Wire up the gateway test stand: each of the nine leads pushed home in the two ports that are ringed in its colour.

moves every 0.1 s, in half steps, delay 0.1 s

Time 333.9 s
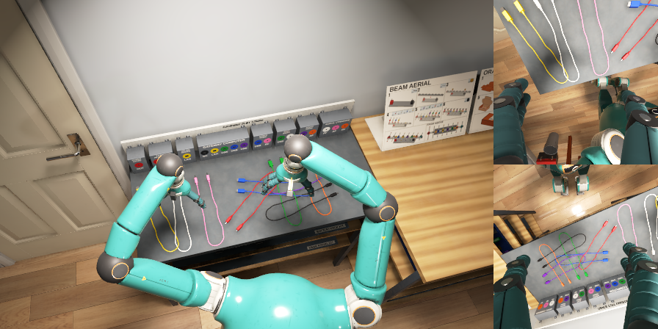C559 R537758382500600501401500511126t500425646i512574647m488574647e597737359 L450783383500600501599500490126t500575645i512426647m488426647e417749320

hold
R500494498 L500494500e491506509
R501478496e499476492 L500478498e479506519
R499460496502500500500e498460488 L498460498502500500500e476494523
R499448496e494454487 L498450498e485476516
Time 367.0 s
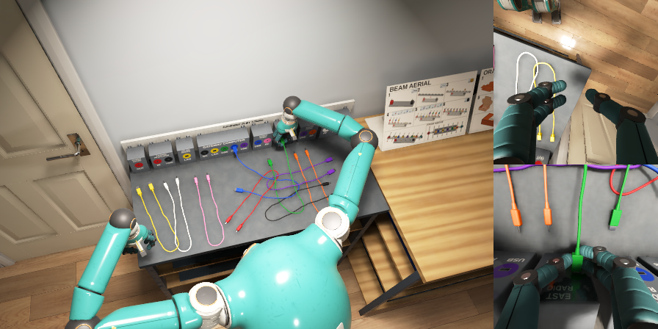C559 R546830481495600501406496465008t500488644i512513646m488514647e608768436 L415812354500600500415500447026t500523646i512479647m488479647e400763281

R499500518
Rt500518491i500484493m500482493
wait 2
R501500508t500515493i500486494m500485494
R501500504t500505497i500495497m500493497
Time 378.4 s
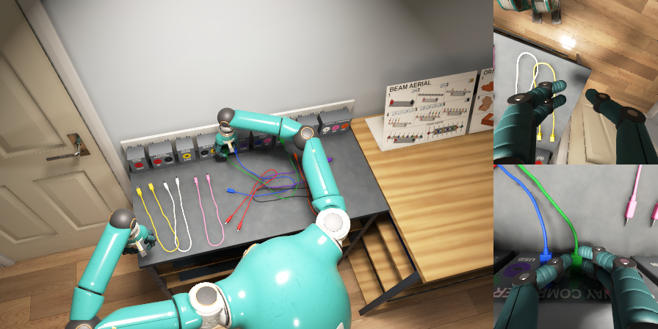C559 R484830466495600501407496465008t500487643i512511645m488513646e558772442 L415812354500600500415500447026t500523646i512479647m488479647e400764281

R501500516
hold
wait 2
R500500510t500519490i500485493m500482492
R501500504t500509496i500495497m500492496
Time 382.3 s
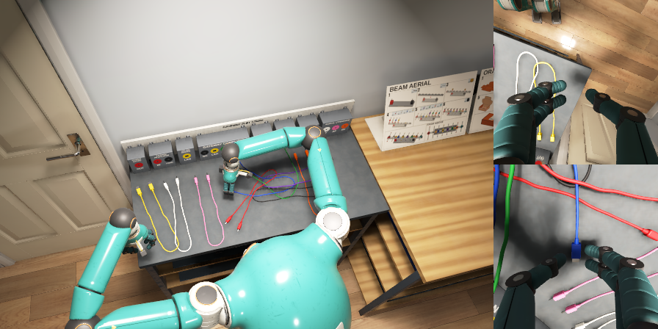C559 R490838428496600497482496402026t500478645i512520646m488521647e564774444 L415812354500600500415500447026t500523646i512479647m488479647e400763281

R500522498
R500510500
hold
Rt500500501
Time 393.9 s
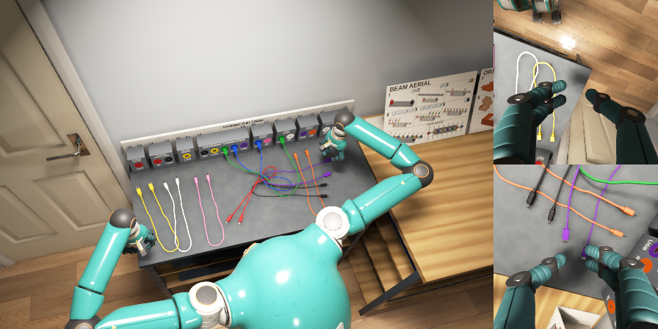C559 R593816453501600505441497581026t500478646i512521646m488521647e645762399 L415812354500600500415500447026t500523646i512479647m488479647e400763281

R527502496500510498500
R512500498
hold
hold
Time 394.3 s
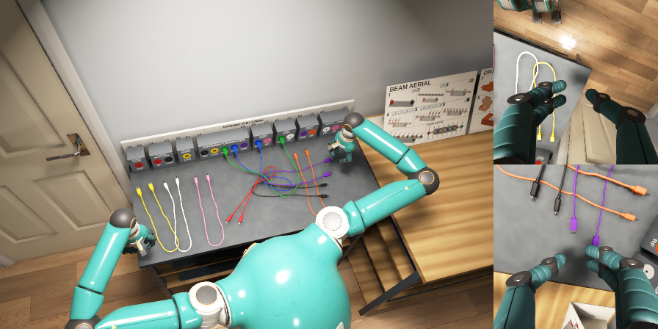C559 R599816452502600505448497586026t500478646i512521646m488521647e647762394 L415812354500600500415500447026t500523646i512479647m488479647e400763281

hold
R494506497
R489512494
R481522489
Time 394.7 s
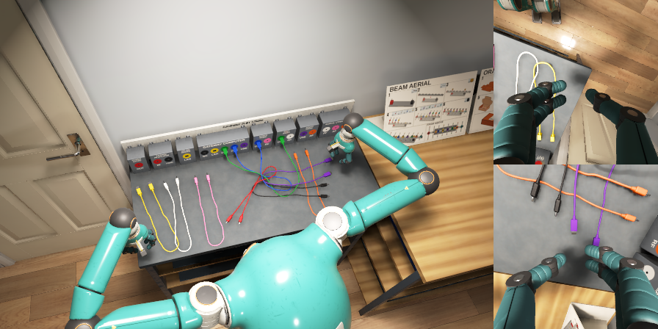C559 R599817452502600505448497585026t500478646i512521646m488521647e647762394 L415812354500600500415500447026t500523646i512479647m488479647e400763281

R478532486500498502500
R478548486
R481562489500498502500
R489570492
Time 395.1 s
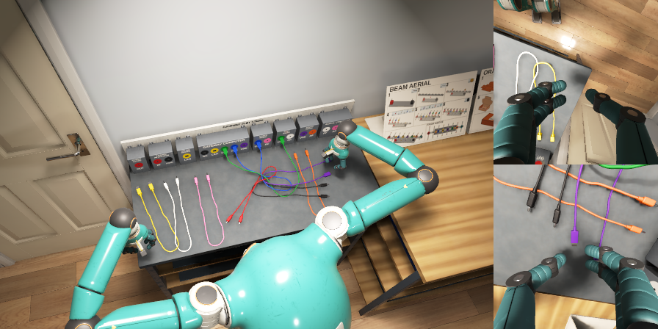C559 R594826449501600505447497585026t500478646i512521646m488521647e646762394 L415812354500600500415500447026t500523646i512479647m488479647e400763281

R496570497
R500560498
R500548498e498506510
R500534500
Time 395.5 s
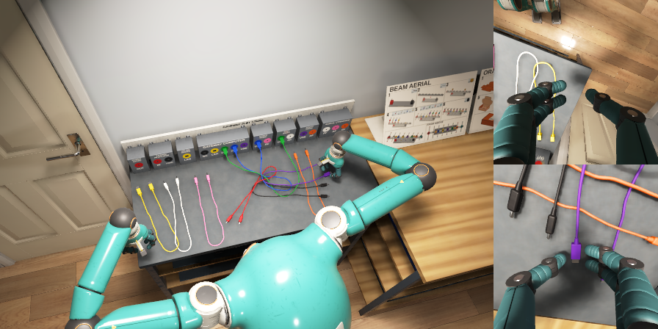C559 R593840448501600504447497585026t500478646i512521646m488521647e645761397 L415812354500600500415500447026t500523646i512479647m488479647e400763281

R500520500
R502510500
hold
hold
hold
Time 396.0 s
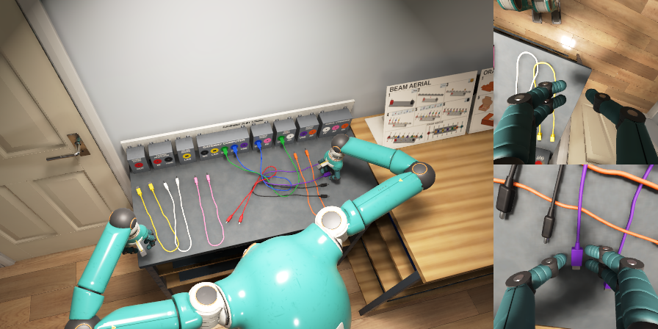C559 R593843448500600504447497585025t500479645i512521646m488521647e645762398 L415812354500600500415500447026t500523646i512479647m488479647e400763281

R498506500t500507501i500495500m500495500
R498508502t500509500
R498510502t500504500i500495500m500495500
Rt500505500i500495500m500495500
R497510504t500505500i500495500m500495500
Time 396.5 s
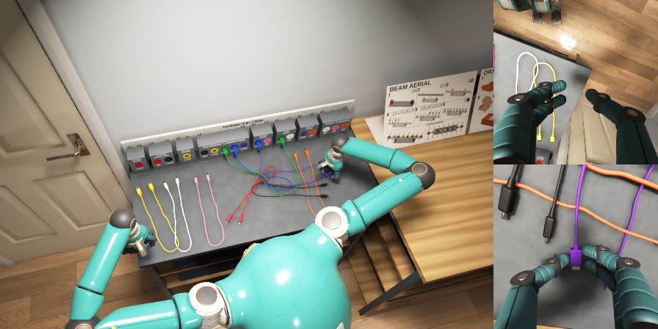C559 R593843448501600504447497585017t500483645i512516647m488517647e645762399 L415812354500600500415500447026t500523646i512479647m488479647e400763281

R497508504t500504500
R497504504t500503499i500497499m500497499
R497496504t500512495i500492496m500492496
R497480504t500519491i500486494m500486494
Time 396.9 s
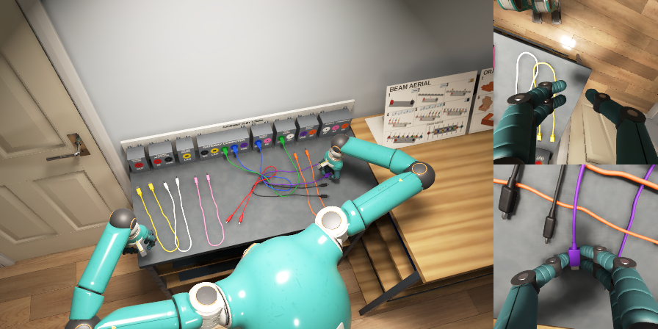C559 R593843448501600504447497584014t500483646i512514647m488513647e645762399 L415812354500600500415500447026t500523646i512479647m488479647e400763281

R498464500t500521490i500485493m500485493
R500458498i500485493
R500460500
R500470502
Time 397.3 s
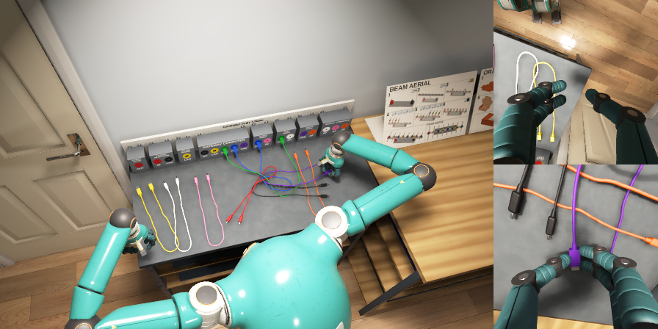C559 R593837448500600505447496584010t500485645i512513646m488512646e646762397 L415812354500600500415500447026t500523646i512479647m488479647e400763281

R500480502
R500490500
hold
hold
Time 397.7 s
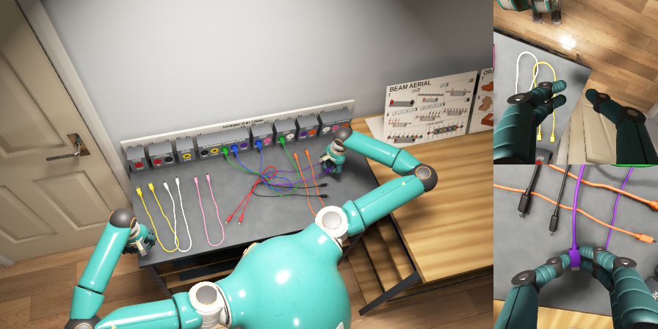C559 R593832448500600505447496585010t500485645i512512646m488512646e646761396 L415812354500600500415500447026t500523646i512479647m488479647e400763281

R496492501500498500500
R490480502
R481464503500494500500
R473450502500488500500
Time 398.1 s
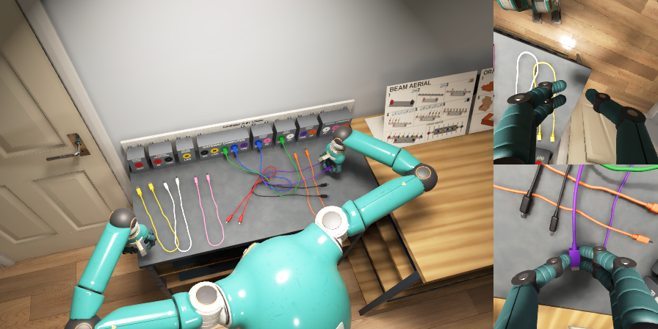C559 R592830449500600505446496584010t500485645i512512646m488512646e646761396 L415812354500600500415500447026t500523646i512479647m488479647e400763281

R463432502500482500500
R457420503500478500500
R453412505500474500500
R446408506500470500500
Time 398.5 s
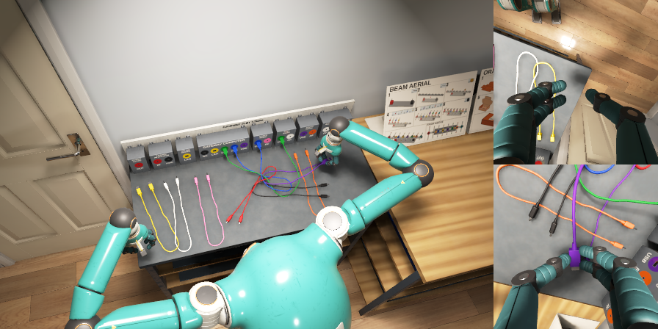C559 R584816449500600505436496577010t500485645i512512646m488512646e643761401 L415812354500600500415500447026t500523646i512479647m488479647e400763281

R438414509500468500500
R428426509500468500500
R417440511500466500500
R407454512500464500500
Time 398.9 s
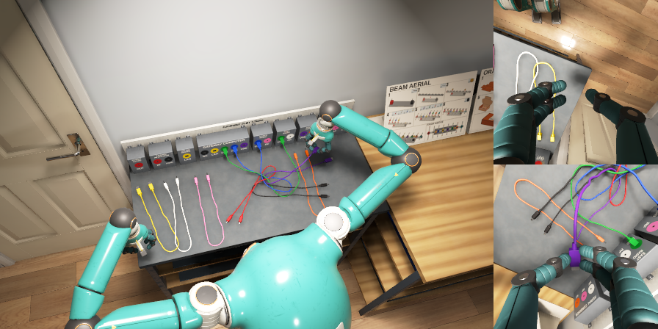C559 R571797450499600505420496560010t500485645i512512646m488512646e634759413 L415812354500600500415500447026t500523646i512479647m488479647e400763281

R401468513500464500500e421486565
R399478515502464500500e416482556
R399486515502464500500
R399496515502464500500
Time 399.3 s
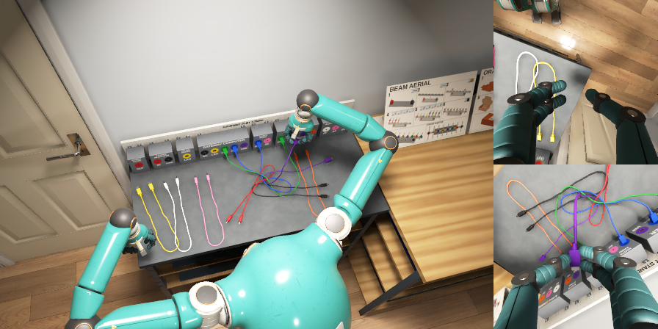C559 R550789453498600505407496536010t500485645i512512646m488512646e617756428 L415812354500600500415500447026t500523646i512479647m488479647e400763282

R401518513502464500500
R408540508502466500500
R422564504500466500500
R437580500500468500500
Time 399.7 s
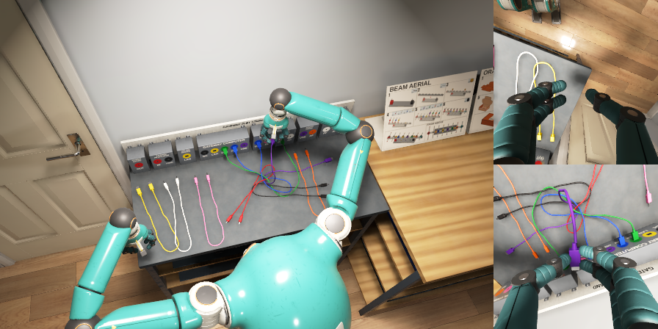C559 R528792456497600505400496509010t500485645i512512646m488512646e599757437 L415812354500600500415500447026t500523646i512479647m488479647e400764281

R445592504502470500500e465530519
R450594510502470500500e467532517
R454588521502474500500e465534515
R459582530500478500500
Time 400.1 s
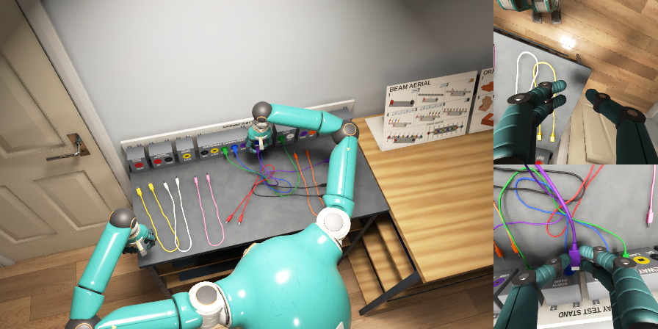C559 R515811457497600505401497485010t500485645i512512646m488512646e589763441 L415812354500600500415500447026t500523646i512479647m488479647e400763281

R464564535500484502500
R473550532502490502500
R482534526
R489522517
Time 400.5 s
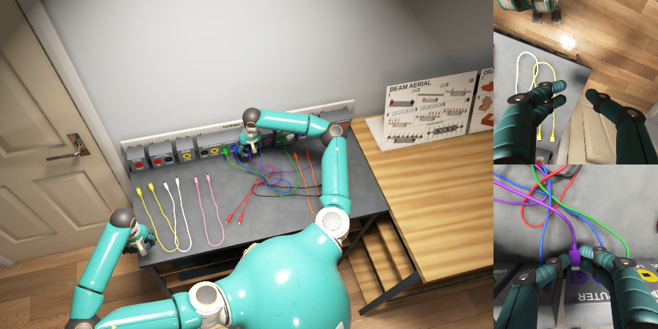C559 R507826464496600504404497473010t500485645i512512646m488512646e582771444 L415812354500600500415500447026t500523646i512479647m488479647e400763281

R495508507
R498502502
hold
hold
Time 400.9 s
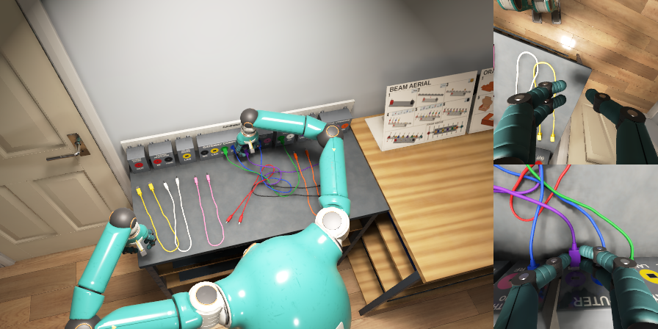C559 R506829466495600505404497473010t500485645i512512646m488512646e580772444 L415812354500600500415500447026t500523646i512479647m488479647e400763281

R499500504
R500500510
R498500512500500498500
R498500512
R496500512
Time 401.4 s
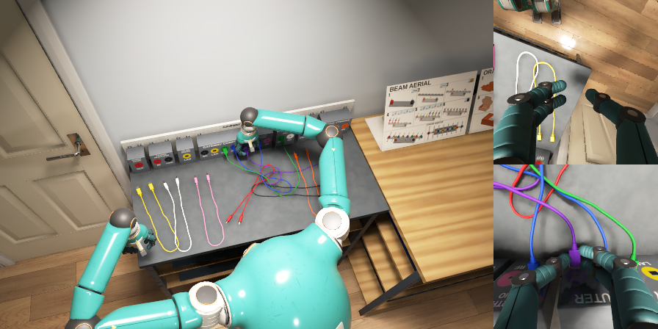C559 R505829468496600505404497473010t500485645i512512646m488512646e579773444 L415812354500600500415500447026t500523646i512479647m488479647e400763281

R498500512
R498500514
R498500514
R496498512
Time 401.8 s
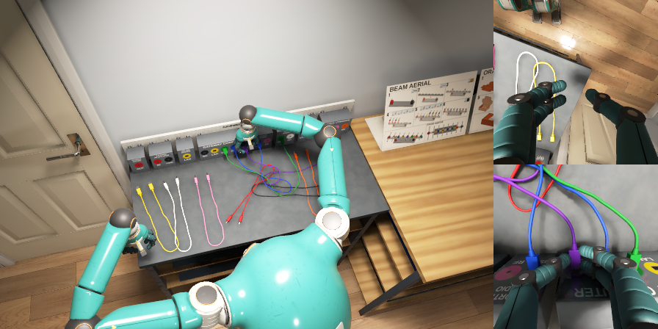C559 R505829471496600505404498473010t500485645i512512646m488512646e577773445 L415812354500600500415500447026t500523646i512479647m488479647e400763281

R496500514
hold
hold
R498500510
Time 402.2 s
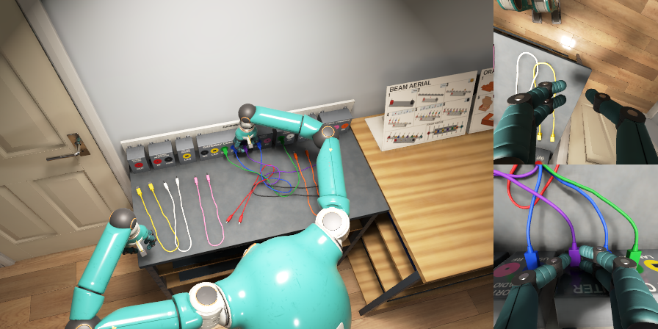C559 R504829471497600504404498472010t500485645i512512646m488512646e576773445 L415812354500600500415500447026t500523646i512479647m488479647e400763281

hold
R499500508t500515494i500489496m500488496
R499500504t500505498i500496499m500496499
R500500500t500499500i500501500m500501500
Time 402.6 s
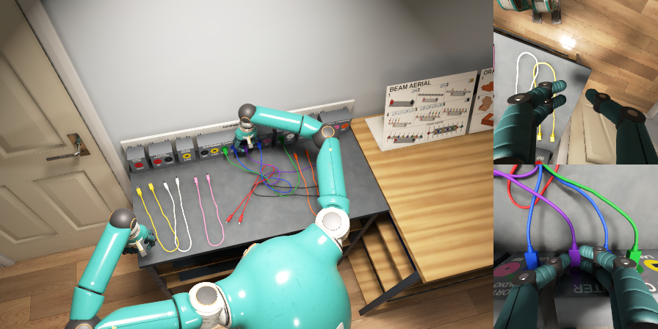C559 R504829471497600504404498472011t500485645i512512646m488512646e576773445 L415812354500600500415500447026t500523646i512479647m488479647e400763281

Rt500498500i500502500m500502500
R502502500t500497500i500503500m500503500
R503504494498492502500
R506506489495486503500
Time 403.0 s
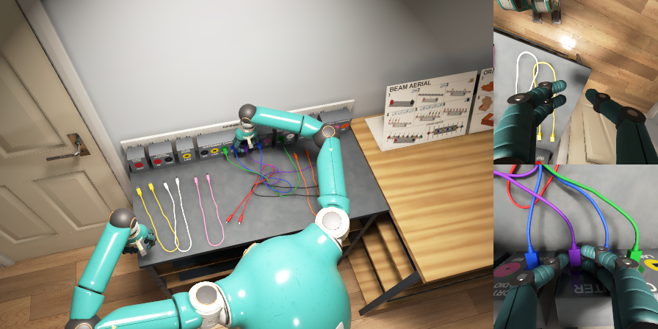C559 R505829471496600504404498472017t500482645i512515646m488515647e577773445 L415812354500600500415500447026t500523646i512479647m488479647e400763281

R505506491496488501500i500502500m500503500
Ri500502500
Ri500502500
Rt500503500i500496500m500495500
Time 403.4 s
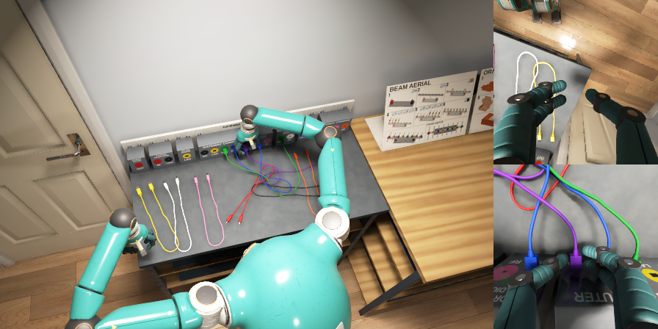C559 R505830470495600502406496465020t500481645i512517646m488518647e578774445 L415812354500600500415500447026t500523646i512479647m488479647e400763281

Rt500504500m500495500
Rm500495500
Rt500504500i500496500m500496500
Rt500504498i500497499m500496498
Rt500514494i500490496m500488495
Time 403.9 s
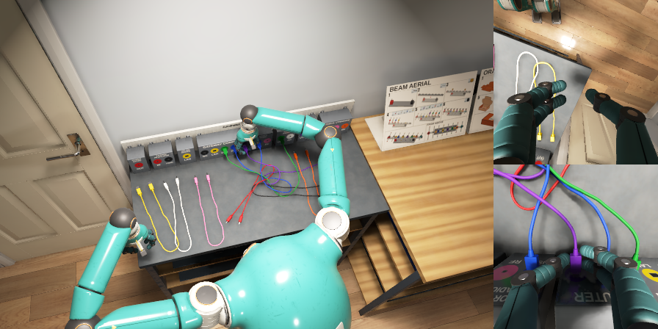C559 R505830470495600502406496466013t500484645i512513646m488514647e578774445 L415812354500600500415500447026t500523646i512479647m488479647e400763281

Rt500522488i500483492m500481491
Rt500523488i500483492m500480491
R500500502t500523488i500483492m500480491
R501498508t500523488i500483492m500479491
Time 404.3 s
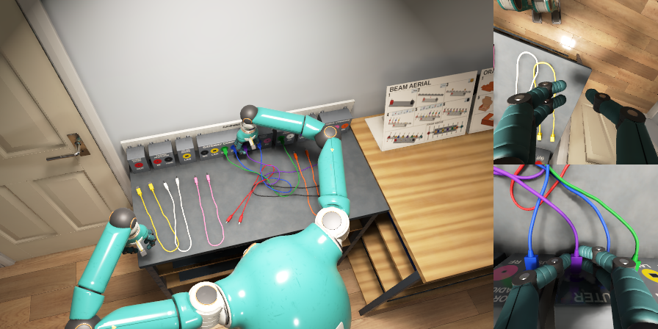C559 R505830470495600502406496465008t500487644i512511645m488513646e578774445 L415812354500600500415500447026t500523646i512479647m488479647e400763281

R502498514
R501500518m500479490
R501500520e496494499
R498500524
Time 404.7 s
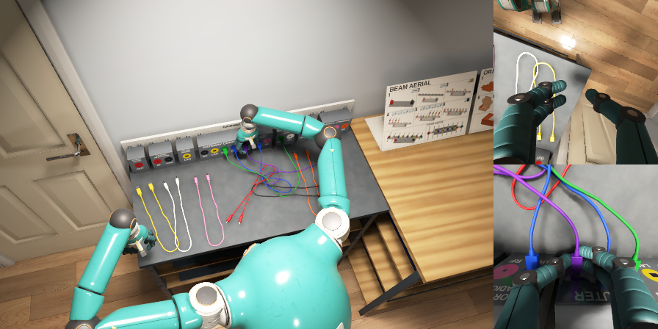C559 R505830470495600501406496465008t500487644i512511645m488513647e578774445 L415812354500600500415500447026t500523646i512479647m488479647e400763281

R498500524
hold
hold
R501500520
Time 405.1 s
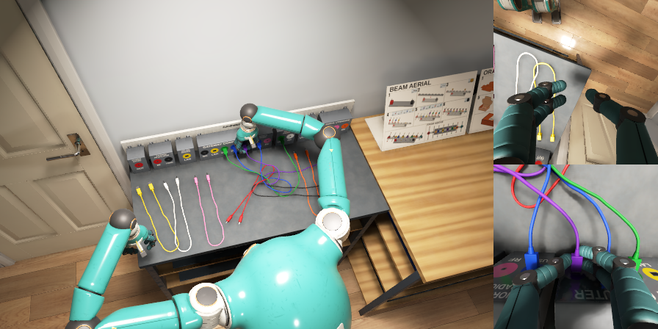C559 R505830471495600501407496465008t500488644i512511645m488513646e577774445 L415812354500600500415500447026t500523646i512479647m488479647e400763281

hold
Rt500521489m500479491
R500498510t500517492i500487494m500484493
R502498502t500504497i500498498m500495497
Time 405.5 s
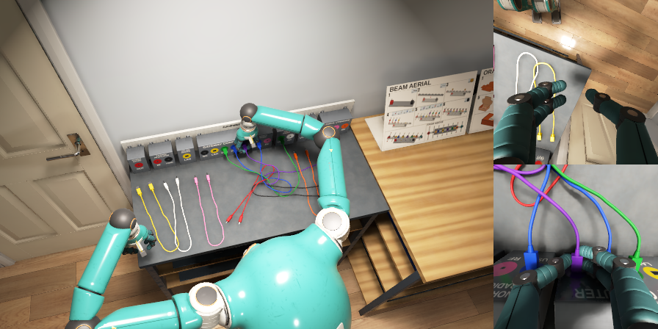C559 R505830471495600501407496465008t500488644i512511645m488513646e577774445 L415812354500600500415500447026t500523646i512479647m488479647e400763281

R502498498t500493501i500507501m500505500
R503498496t500491502i500509501m500507500
R501498496t500491502i500509501m500507500
Rt500495501i500506501m500504500
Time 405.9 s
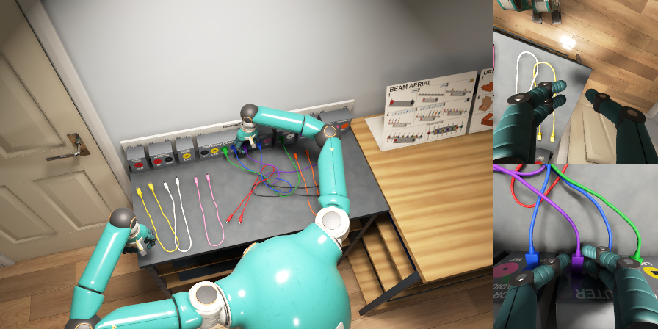C559 R506830471495600502406496466020t500481645i512518646m488519646e578773445 L415812354500600500415500447026t500523646i512479647m488479647e400763282

R501494494t500499500i500502500m500501500
R502484490
R507466483i500499500
R514452478t500502500i500498500m500498500
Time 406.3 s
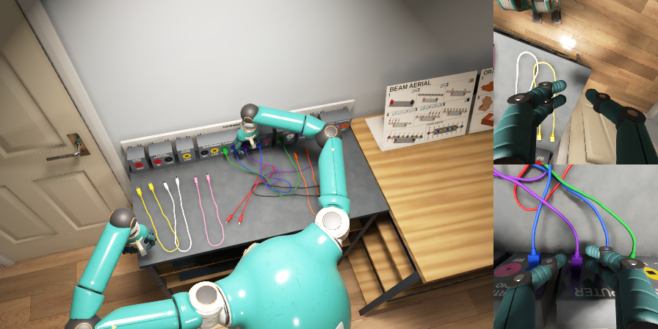C559 R506827469495600502406496466026t500478645i512521646m488521646e579773444 L415812354500600500415500447026t500523646i512479647m488479647e400763281

R536444479t500504499
R563444487500502500500t500502500m500499500
R587460503t500505498i500496499m500496499e578476482
R602482520500504500500t500499500i500499500m500499500e583482476
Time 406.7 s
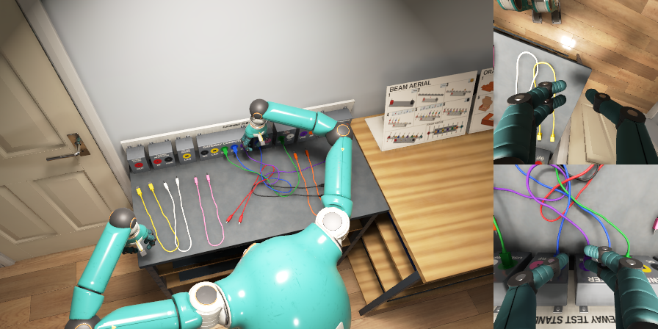C559 R516815466495600503406496466021t500481645i512519646m488519646e587768443 L415812354500600500415500447026t500523646i512479647m488479647e400763281

R611498529
R610506533498504500500t500498501
R610504535500504500500
R610504535500504498500
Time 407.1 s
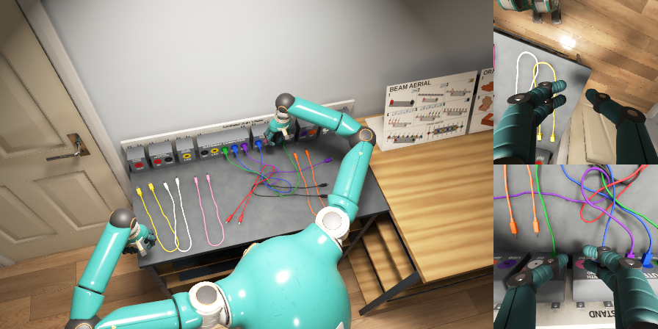C559 R540815472495600503405496469021t500481645i512518646m488518646e606766437 L415812354500600500415500447026t500523646i512479647m488479647e400763281

R606504533
R598506531500502500500
R585504527
R568502521500502500500
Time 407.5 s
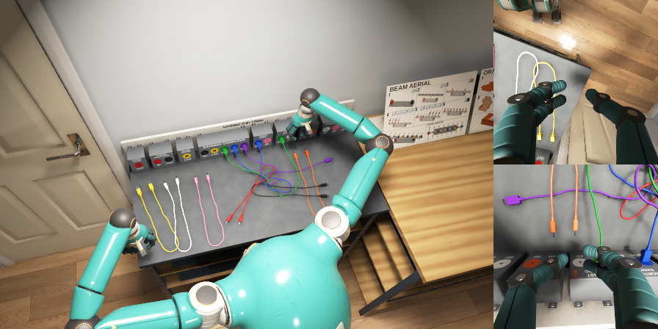C559 R562816479495600503404496471021t500481645i512518646m488518646e619766430 L415812354500600500415500447026t500523646i512479647m488479647e400763281

R548502516
R531502509500502498500
R516502504
R506500503
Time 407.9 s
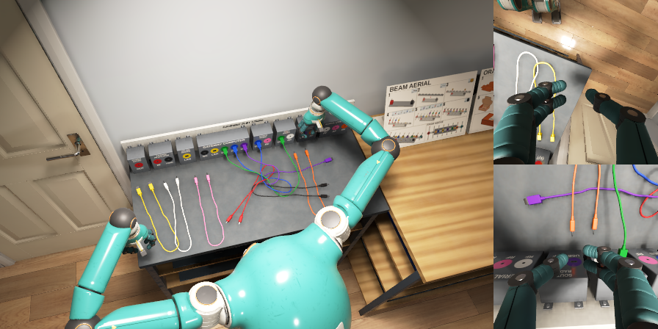C559 R572816482496600503404496472021t500481645i512518646m488518646e624765426 L415812354500600500415500447026t500523646i512479647m488479647e400763281

hold
R500500500
hold
R501504494
R502510488
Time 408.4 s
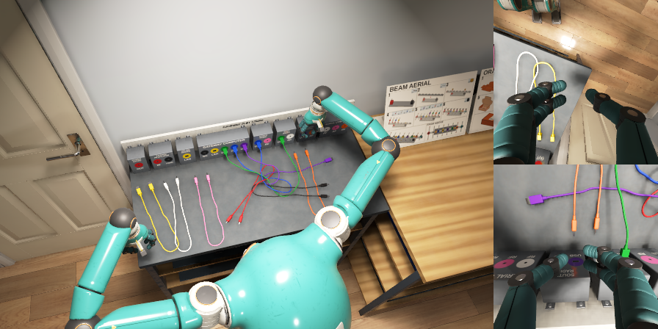C559 R572816482496600503404497472021t500481645i512518646m488518646e624765426 L415812354500600500415500447026t500523646i512479647m488479647e400763281

R505518481
R508528475
R508544475
R508558477
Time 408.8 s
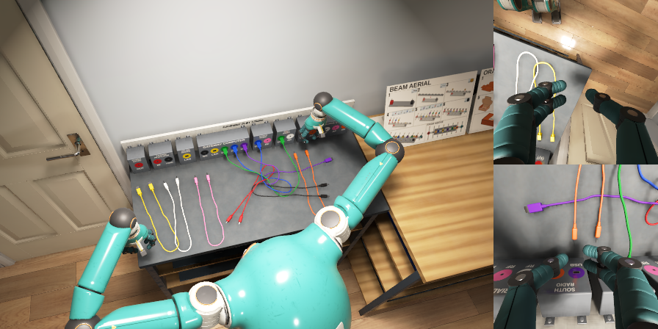C559 R573821478496600503404497472021t500481645i512518646m488518646e627765423 L415812354500600500415500447026t500523646i512479647m488479647e400763281

R504566484498500500500
R503568494
R500562500
R500552500
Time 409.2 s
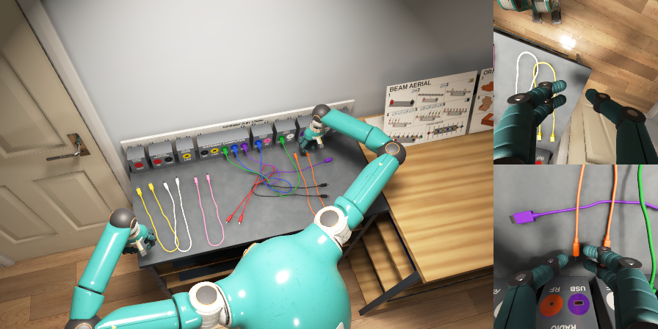C559 R574836475496600502404497472021t500481645i512518646m488518646e629767422 L415812354500600500415500447026t500523646i512479647m488479647e400763281

R500536498
R500524498
R500512500
hold
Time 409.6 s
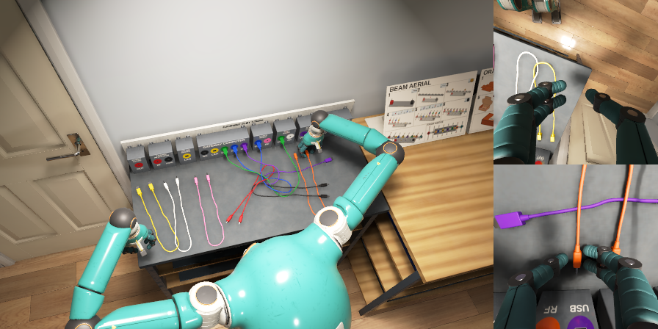C559 R574843475496600502404497472020t500481645i512518646m488518646e628768423 L415812354500600500415500447026t500523646i512479647m488479647e400763281

hold
R498506500t500504500i500496500m500496500
R498508498500498502500
R496508497i500496500m500496500
Rt500504500i500496500m500496500
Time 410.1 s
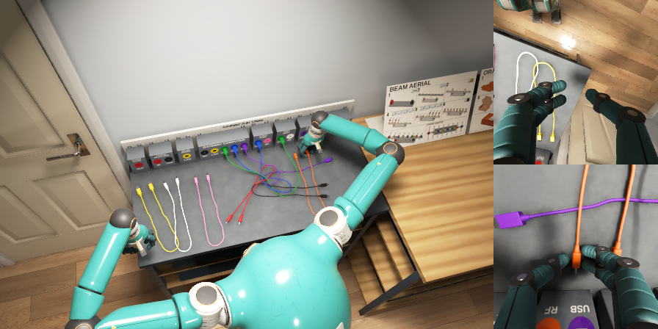C559 R574843475496600503404497471016t500482645i512515646m488515646e628768423 L415812354500600500415500447026t500523646i512479647m488479647e400763281

Ri500496500m500496500
Rt500504500i500496500m500496500
R496502499t500504500i500495500m500495500
R496494499t500499500i500501500
